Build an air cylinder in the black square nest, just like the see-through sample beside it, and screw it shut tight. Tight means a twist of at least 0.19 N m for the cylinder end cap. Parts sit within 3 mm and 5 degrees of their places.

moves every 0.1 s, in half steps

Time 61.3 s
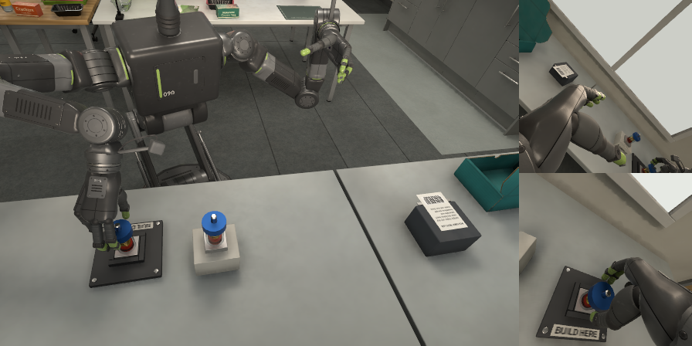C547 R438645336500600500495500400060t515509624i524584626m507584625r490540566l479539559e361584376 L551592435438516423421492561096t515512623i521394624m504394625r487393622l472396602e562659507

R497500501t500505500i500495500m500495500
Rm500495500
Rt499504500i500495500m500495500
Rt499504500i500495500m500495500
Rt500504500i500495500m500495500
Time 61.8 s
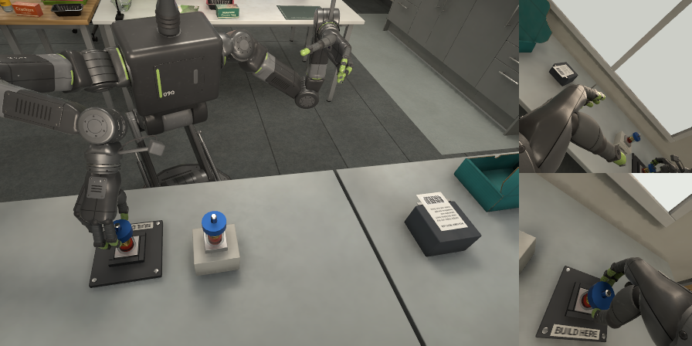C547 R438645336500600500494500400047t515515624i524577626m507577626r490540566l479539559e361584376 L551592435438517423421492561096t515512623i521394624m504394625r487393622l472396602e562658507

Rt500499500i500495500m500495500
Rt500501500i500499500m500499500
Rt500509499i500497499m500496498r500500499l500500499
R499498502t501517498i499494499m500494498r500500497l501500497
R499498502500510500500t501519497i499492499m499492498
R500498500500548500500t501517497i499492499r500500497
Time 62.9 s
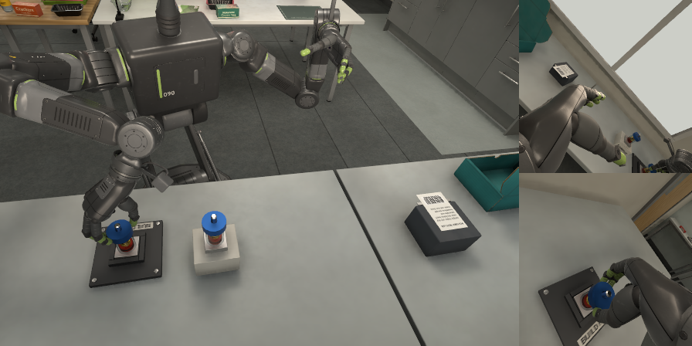C547 R438645336500600500419500441043t514516624i524574625m506575626r491540560l479539554e384579371 L551592435438517423421492561096t515512623i521394624m504394625r487393622l472396602e562659507

R497498501500614500500r500501497l500501498e575510487
R499498502502614501500
R499498502502612501500
R497500501500614500500e543516494
R497500501500614500500m500490497r499501499l500501499e536504499
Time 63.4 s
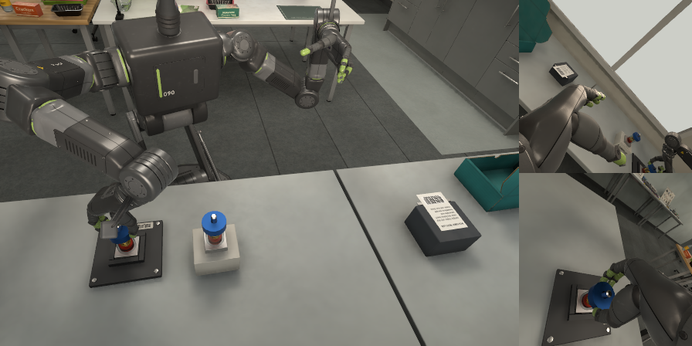C547 R438645336500600501406500535043t514517624i524574625m506575626r491541557l479540552e398583368 L551592435438517423421492561096t515512623i521394624m504394625r487393622l472396602e562659507

R499498502500612500500
R499500502500614500500
R497500501500612500500t503518497r500502499l500501499
R497500501500614500500e456512495 Le502500501
R497500501500612500500e437512497
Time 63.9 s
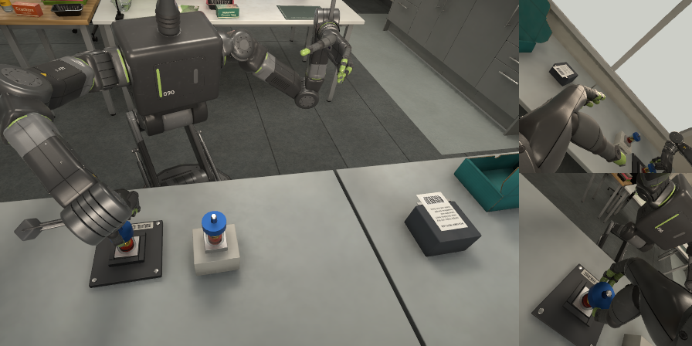C547 R438645336500600500477500597043t515516624i524575625m506575625r490543556l478542551e396587367 L551592435438517423421492561096t515512623i521394624m504394625r487393622l472396602e561659507

R497500501500612500500e415514502
R497500501500614500500e394518509
R497500501500616500500e384522516
R497500501500614500500
R497500501498614499500e384520535
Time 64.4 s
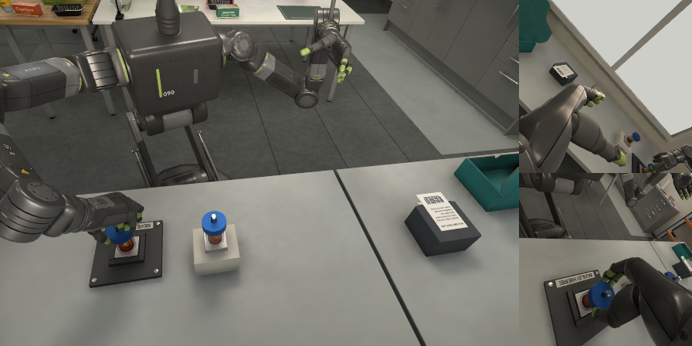C547 R438645336499600501560500580043t516516625i524575625m506575625r490543555l478542550e372590370 L551592435438517423421492561096t515512623i521394624m504394625r487393622l472396602e562658507

R497500501498612499500
R497500501498612499500e402522544
R497500501498604499500
R497500501499568497500t500518497m500491498
hold
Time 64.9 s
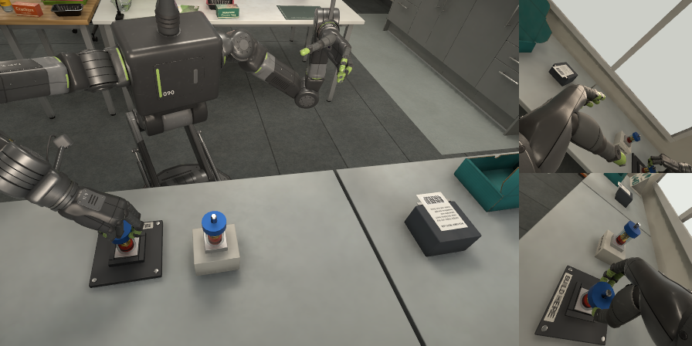C547 R438645336501600501600499497043t515516624i524574625m506575625r490543555l478542550e351593379 L551591435438516423421492561096t515512623i521394624m504394625r487393622l472396602e562658507

hold
hold
hold
R497498501499500502500t501509499i499496500m500495499
Rt500499500i500499500m500499500
Ri500501500m500501500
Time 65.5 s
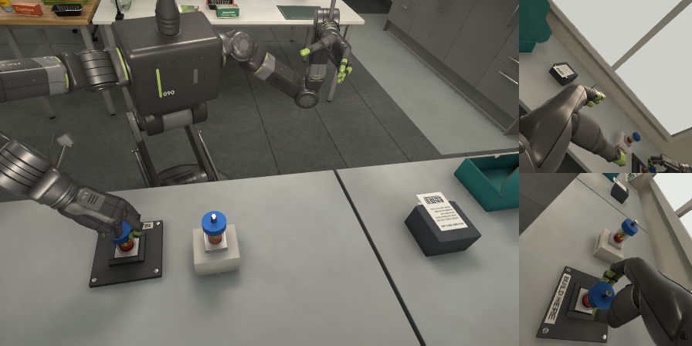C547 R438645336500600500600500495045t515516625i524575626m506576626r490543555l478542550e351593379 L551592435438517423421492561096t515512623i521394624m504394625r487393622l472396602e562658507

R499498502500492500500t500498500i500501500m500501500
R497498501500456500500t500498500i500502500m500502500e520518481
R497498501500416500500t500497500i500502500m500503500
R499498502501394498500t500494500i500508500m500508500r500498504l500498503
R501498503501386498500t500496500i500508500l500499503
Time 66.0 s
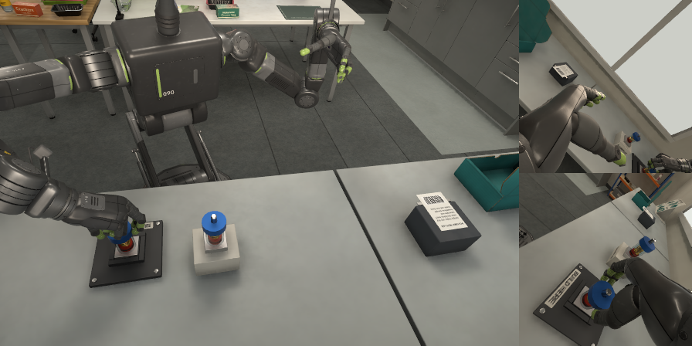C547 R437645336500600500592500540053t515512625i524580626m506580626r490543556l478542551e359596373 L551592435439517423421492561096t515512623i521394624m504394625r487393622l472396602e562658507

R501496503500386500500i500506500r500498507l501498506
R501498503500386500500i500501500m500501500r500500504l501499503e613492463
R501496503500386500500r500500503l501498503
R500496500498386499500r500500502l501499503
R500496500500392500500r500500502e590492492
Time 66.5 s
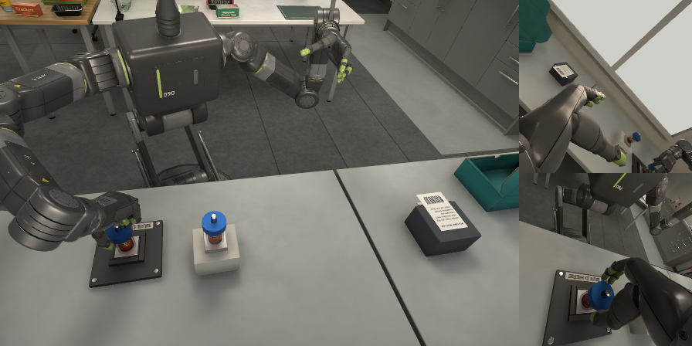C547 R438645336501600500518499598061t515509625i524585626m506585626r490541563l479539557e384596365 L551592435439517423421492561096t515512623i521394624m504394625r487393622l472396602e562658507

R499498502499400502500r500500502l500500502e582462504
R497498501497400501500r500500502e578436513
R497496501497394501500l500500501e563438521
R497496501499388502500r500499501
R497498501499386502500e520468514
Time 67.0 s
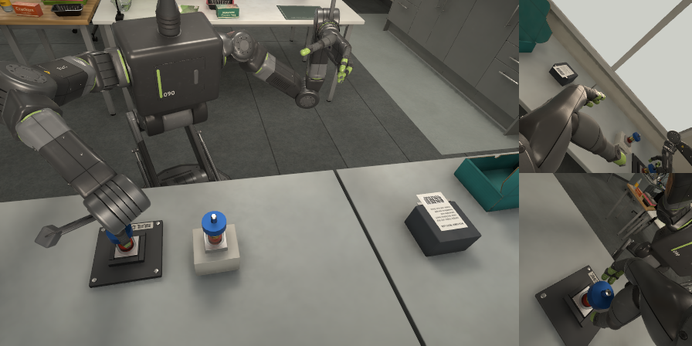C547 R438645336501600500433500575061t515509625i524585626m506585626r490541566l479539559e400585368 L551592435439516423421492561096t515512623i521394624m504394625r487393622l472396602e562658507

R498498499500386500500
R497498501498388499500
R497498501498388499500e466466515
R497498501500388500500
R497498501500388500500
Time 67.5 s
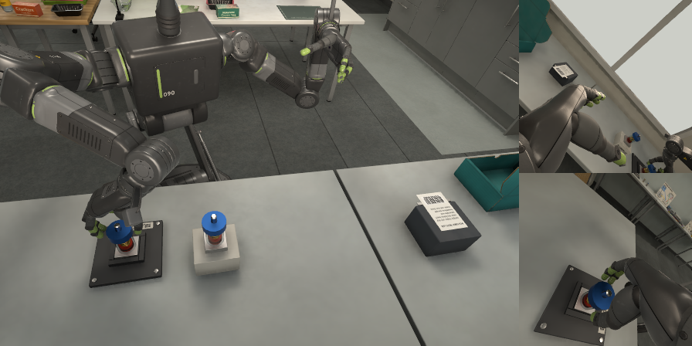C547 R438645336500600500401500486061t515509625i524585626m506585626r490540566l479539560e395576371 L551591435438516423421492561096t515512623i521394624m504394625r487393622l472396602e562658507

R497500501500388500500
R498498499501388498500
R499498502501386498500
R499498502501386498500e389542509
R497498501498388499500
